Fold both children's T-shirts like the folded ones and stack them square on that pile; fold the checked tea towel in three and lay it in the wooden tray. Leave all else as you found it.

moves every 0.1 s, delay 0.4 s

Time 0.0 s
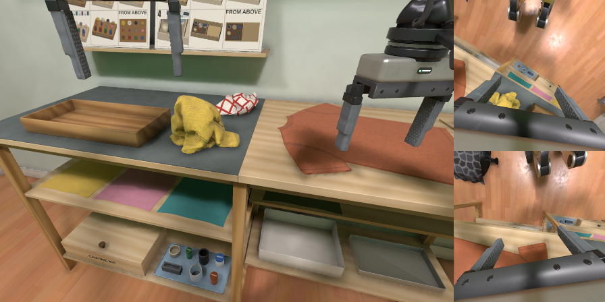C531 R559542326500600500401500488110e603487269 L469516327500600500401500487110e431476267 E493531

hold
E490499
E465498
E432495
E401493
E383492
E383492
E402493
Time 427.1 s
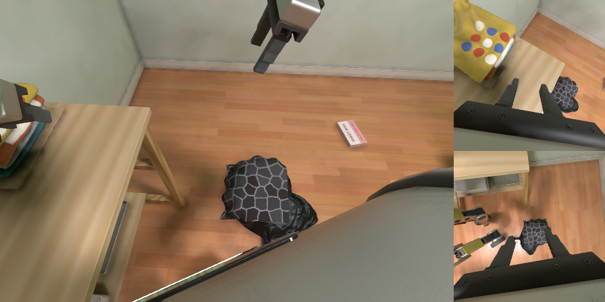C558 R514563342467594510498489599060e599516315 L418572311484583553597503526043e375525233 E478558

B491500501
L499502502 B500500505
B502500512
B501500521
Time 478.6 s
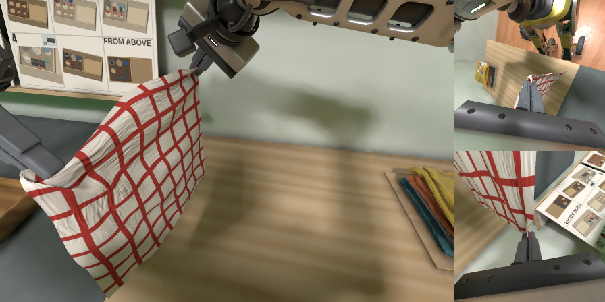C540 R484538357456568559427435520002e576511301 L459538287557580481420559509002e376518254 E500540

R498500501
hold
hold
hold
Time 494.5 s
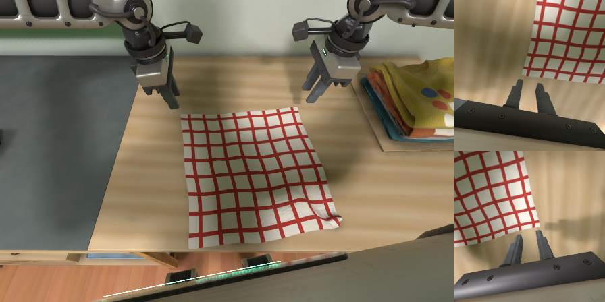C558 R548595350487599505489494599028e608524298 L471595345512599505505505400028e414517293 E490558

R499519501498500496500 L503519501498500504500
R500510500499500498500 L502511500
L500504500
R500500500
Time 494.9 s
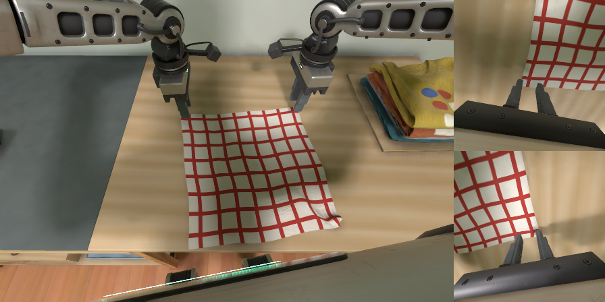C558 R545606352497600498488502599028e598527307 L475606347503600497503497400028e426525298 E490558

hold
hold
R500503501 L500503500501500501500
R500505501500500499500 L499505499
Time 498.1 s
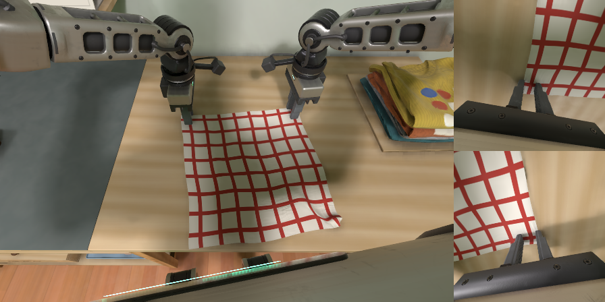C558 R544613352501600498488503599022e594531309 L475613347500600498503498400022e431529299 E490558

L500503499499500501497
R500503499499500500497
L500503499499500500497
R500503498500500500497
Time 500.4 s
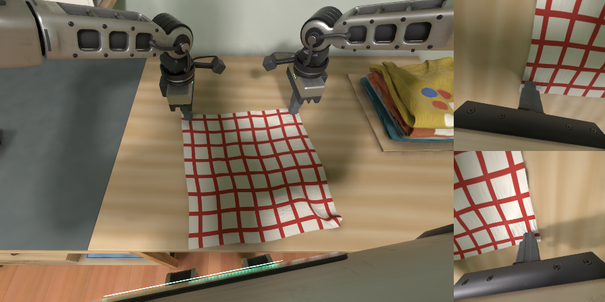C558 R545611352500600498488502599000e595530308 L475611346500600500503500400000e430528299 E490558

R500498497501500500500 L500499497501500499500
R500497496 L500498497
R500497496501500500500 L500498497
hold
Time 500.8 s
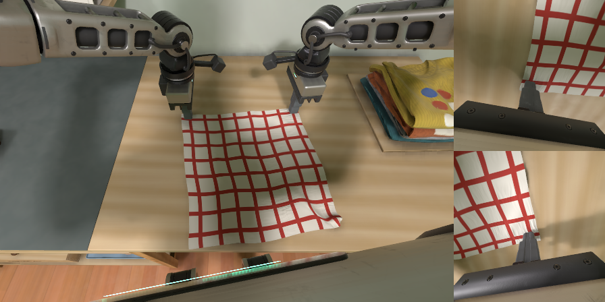C558 R545611352500600499488501599000e595530308 L475610346500600499503500400000e429527299 E490558

hold
hold
R500503499 L501502499
R500505498 L502505498
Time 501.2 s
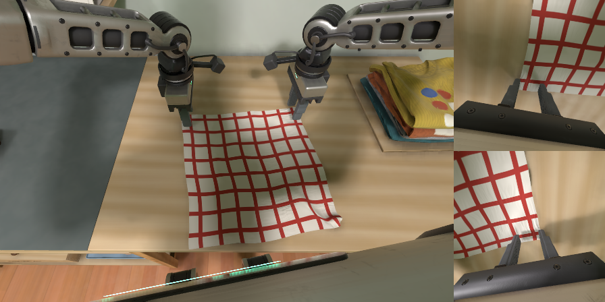C558 R545609350500600500488500599038e597529307 L475610345501600500503500400038e428526298 E490558

R500506498 L501506497
R500505498 L501505497499500501500
R500503499 L500503498
hold
hold
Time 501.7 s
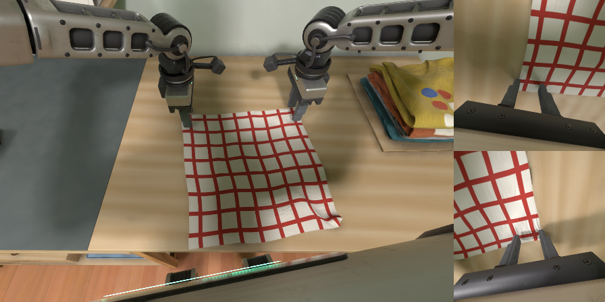C558 R545611350500600500488500599038e597529307 L476611345501600500503500400038e428527298 E490558

hold
R500501500 L500501500
R500502500 L500502500
R500504500 L500503500
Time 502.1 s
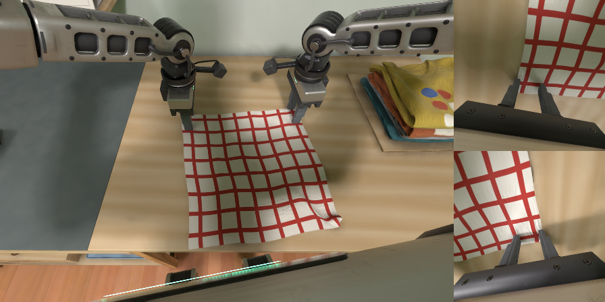C558 R545612349500600500488500599038e597530307 L476612344500600500503500400038e428527299 E490558

R500505500 L500503500
R500505500 L500504500
R500506500
L500504500500500500500
hold
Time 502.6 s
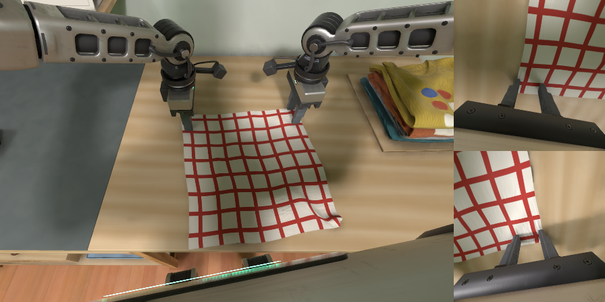C558 R545613349500600500488500599038e597530307 L476613344500600500503500400038e429528299 E490558

hold
R500505500
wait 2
R500505500500500500495 L500504500500500500495
hold
R500504500500500500495 L500504500500500500495
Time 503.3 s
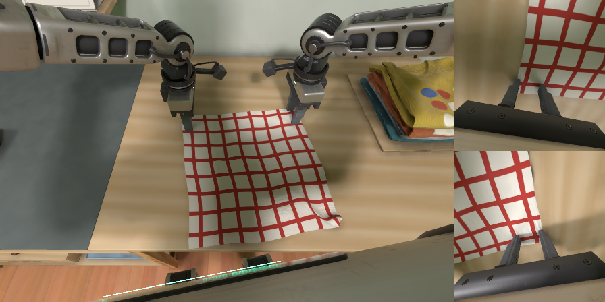C558 R545613350500600500488500599038e596531308 L476613344500600500503500400038e429528299 E490558

L500503500500500500495
R500505500500500500495 L500503500500500500495
L499504501500500500495
R501505499499500500495 L499504501499500500495
L499503500499500500495
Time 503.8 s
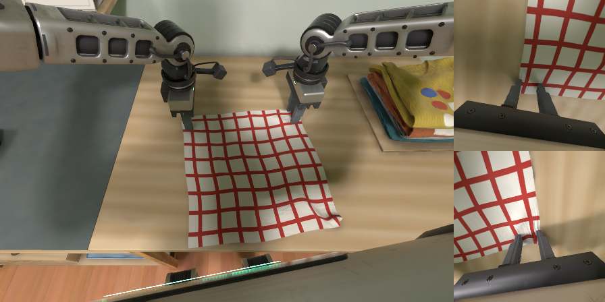C558 R544613350500600500488500599030e596531308 L476613344500600500503500400031e429528299 E490558

R501505500500500500495 L499504500
L499504500500500500495
R501505499500500500495
L499504499500500500495
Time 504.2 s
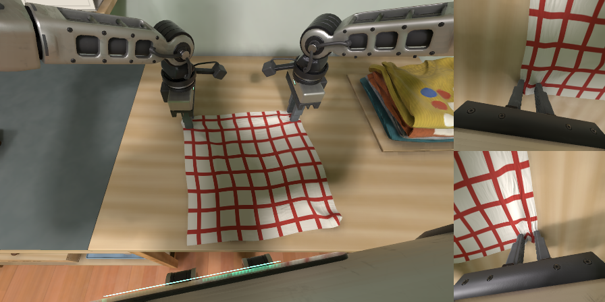C558 R544613350500600500488500599020e596531308 L476613344500600500503500400023e429528299 E490558

R501506500499500500497
L499504499499500501497
R501506500500500500497 L499505500
L499505500499500500497
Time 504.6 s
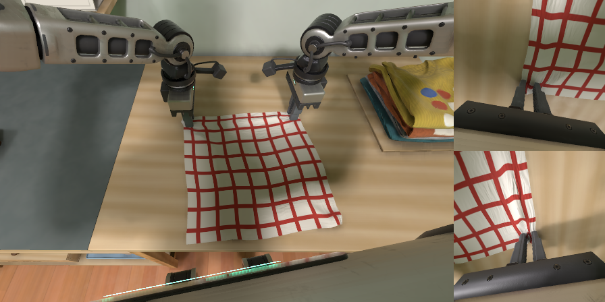C558 R544613350500600500488500599011e596531308 L476613344500600500503500400016e429528299 E490558

R501505500500500500497 L499505500500500500500
L499505499500500500497
L499504499
R501506500499500499504
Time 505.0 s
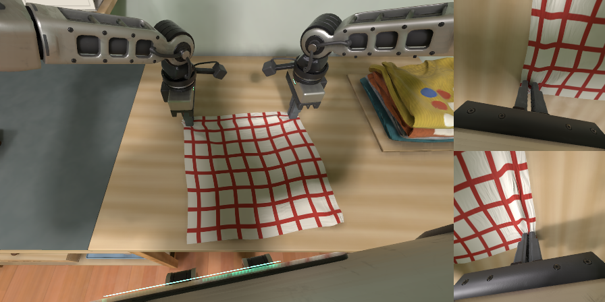C558 R544613350500600500488500599002e596531308 L476613344500600500503500400008e429528299 E490558

hold
R501505500
R501505500500500500500 L499505500
hold
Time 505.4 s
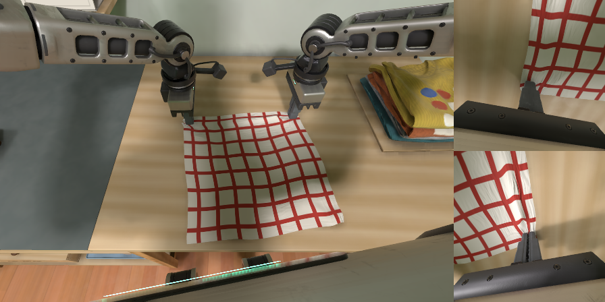C558 R544613350500600501488499599002e597531308 L476613344500600501503501400000e428528299 E490558

hold
hold
L500500500
L499499499
L499497499499501500500
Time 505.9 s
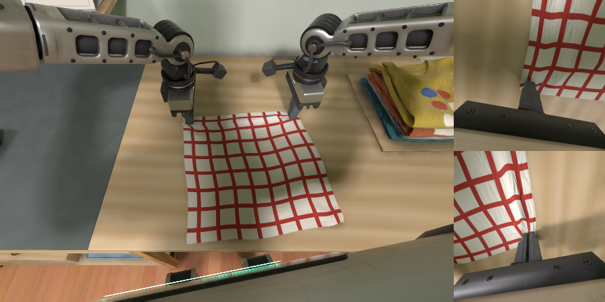C558 R544613350500600500488500599002e596531308 L476613344500600501503501400000e428528299 E490558

L499496499
L500497500
hold
hold
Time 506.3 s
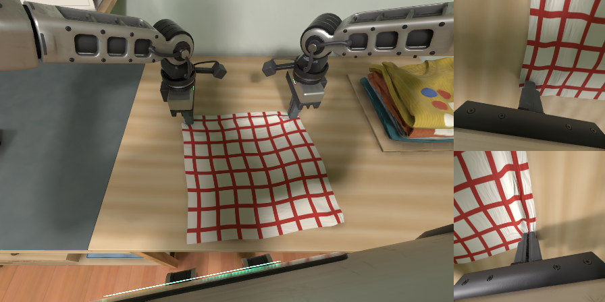C558 R544613350500600500488500599002e596531308 L476612344500600500503500400000e428528299 E490558

hold
hold
L501501501
L501501502
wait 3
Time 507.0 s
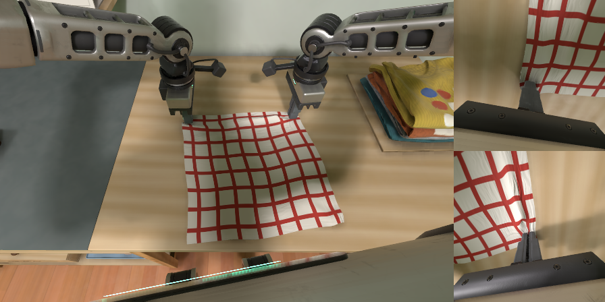C558 R544613350500600500488500599002e596531308 L476611344500600500502500400000e428527299 E490558

L500501500500500500540
L500501500500500501540
L500500501500500501538
L500500501
hold
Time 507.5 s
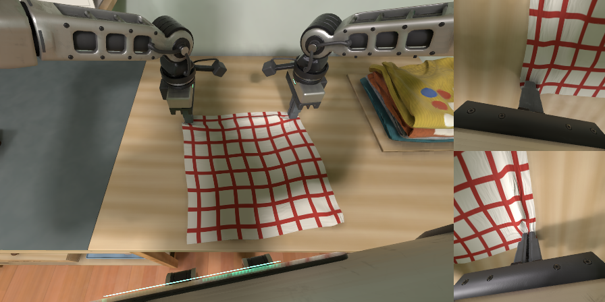C558 R544613350500600500488500599002e596531308 L476611344500600499502499400000e428527299 E490558

hold
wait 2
L500498501
L500494502
L501492502500499499500
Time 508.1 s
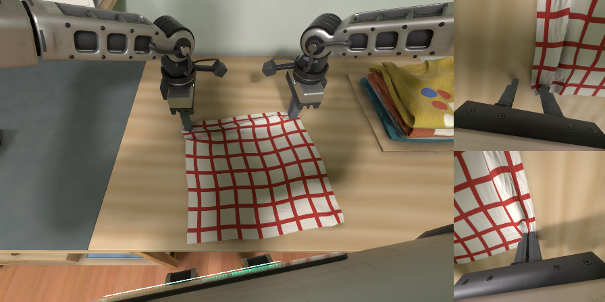C558 R544613350500600500488500599002e596531308 L476611344499600500502500400044e429527299 E490558

L501492502
L501492502
L501493502
L501496501
hold
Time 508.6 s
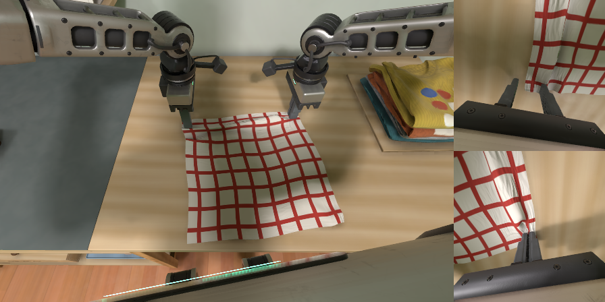C558 R544613350500600500488500599002e596531308 L476609344499600500502500400044e428526299 E490558

hold
hold
L500506499
L500512497
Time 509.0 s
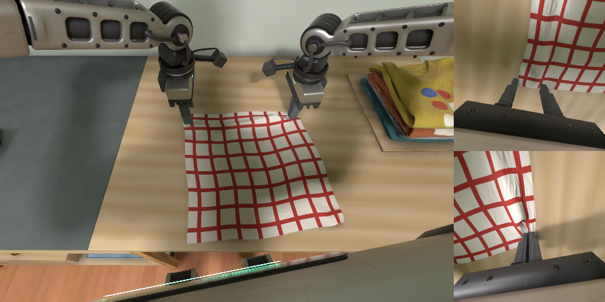C558 R544613350500600500488500599002e596531308 L476606345500600500503500400044e428525299 E490558

L500516496
L501514497500501500500
L501508499
L500503500
hold
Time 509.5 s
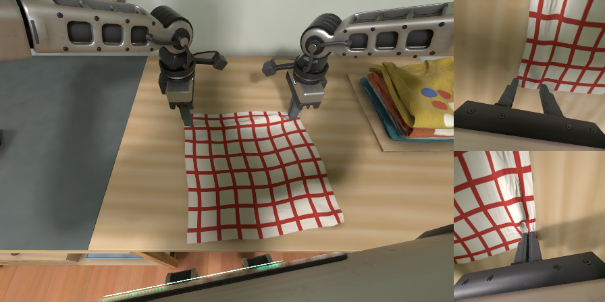C558 R544613350500600500488500599002e596531308 L476608344500600500503500400044e428526299 E490558

hold
hold
L500502501
hold
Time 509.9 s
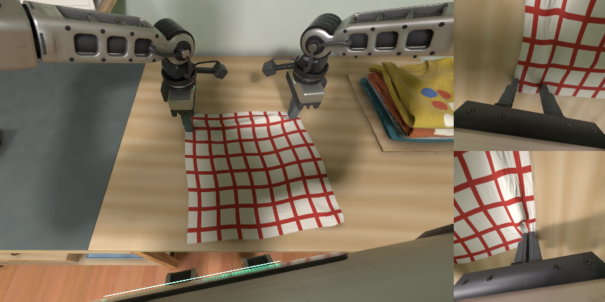C558 R544613350500600500488500599002e596531308 L476612343500600500502500400044e428528299 E490558

L501502500
L501502500
L500503500
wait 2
L500503501
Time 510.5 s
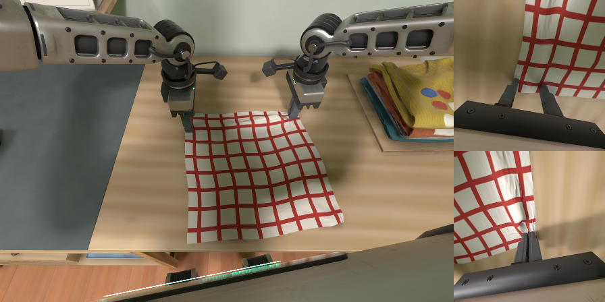C558 R544613350500600500488500599002e596531308 L476612343500600500502500400044e428528299 E490558

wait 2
L500503500500500500495
hold
L499503500500500500495
hold
L499503500500500500495
